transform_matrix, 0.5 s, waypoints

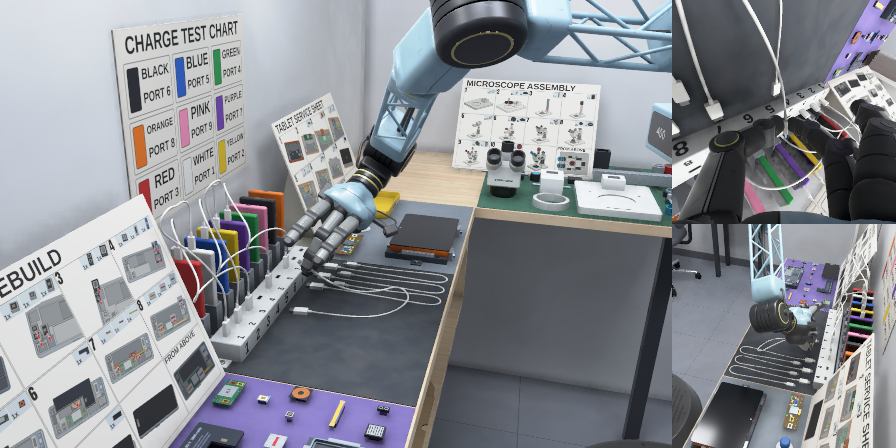R 767 -23 79, 50 58 -64, -2 75 67, 0, tips 0 -11 174, 30 95 176, 0 12 176, -30 98 175. Base. Camera 640 1054 574, 7 -93 -36, -100 -8 1
matrix: -0.865 -0.022 0.501 0.767 0.319 0.746 0.584 -0.023 -0.387 0.665 -0.639 0.079; gripper: 0.000; thumb: 0.000 -0.011 0.174; index: 0.030 0.095 0.176; middle: 0.000 0.012 0.176; ring: -0.030 0.098 0.175
base: 0.000 0.000 0.000

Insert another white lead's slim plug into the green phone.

matrix: -0.754 0.458 0.471 0.760 0.656 0.485 0.579 -0.025 0.036 0.745 -0.666 0.138; thumb: 0.000 0.010 0.163; middle: 0.000 -0.019 0.158
